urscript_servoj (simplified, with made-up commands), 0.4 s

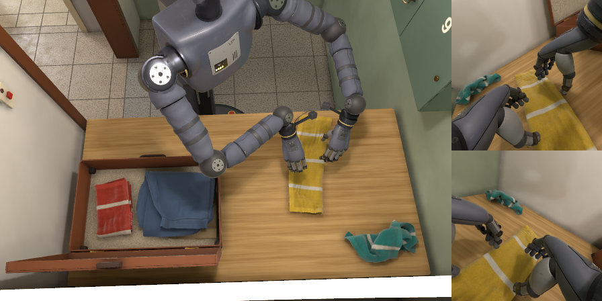R joints 55 7 -93 95 14 -95 125, 484 69 96, 16 22 -96, 87 -50 3, 65, tips 15 6 125, 21 86 125, 4 87 125, -13 88 122, -27 89 109. L joints 36 45 -50 90 81 -54 -19, 515 169 94, -19 -19 -96, -67 74 -2, 65, tips 15 -7 124, 21 -87 125, 4 -86 125, -12 -87 122, -27 -89 109. Torso joints 798. Base. Camera 661 -430 1402, -28 21 -94, 65 76 -2
right: servoj([0.9583, 0.1139, -1.6266, 1.6516, 0.2403, -1.6514, 2.1766])
right: rq_move(81)
right: set_thumb([0.015, 0.006, 0.125])
right: set_index([0.021, 0.086, 0.125])
right: set_middle([0.004, 0.087, 0.125])
right: set_ring([-0.013, 0.088, 0.122])
right: set_little([-0.027, 0.089, 0.109])
left: servoj([0.6264, 0.7832, -0.8739, 1.5728, 1.4175, -0.9461, -0.3342])
left: rq_move(82)
left: set_thumb([0.015, -0.007, 0.124])
left: set_index([0.021, -0.087, 0.125])
left: set_middle([0.004, -0.086, 0.125])
left: set_ring([-0.012, -0.087, 0.122])
left: set_little([-0.027, -0.089, 0.109])
set_torso([0.798])
set_base([0.000, 0.000, 0.0000])

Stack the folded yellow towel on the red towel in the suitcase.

right: servoj([0.8855, 0.0422, -1.6238, 1.6298, 0.1786, -1.7763, 2.3280])
right: set_thumb([0.015, 0.007, 0.125])
right: set_index([0.021, 0.086, 0.126])
right: set_little([-0.027, 0.088, 0.109])
left: servoj([0.7052, 0.6554, -0.8910, 1.3779, 1.5534, -1.0739, -0.6150])
left: rq_move(83)
left: set_middle([0.004, -0.087, 0.125])
set_base([0.000, 0.000, 0.0004])
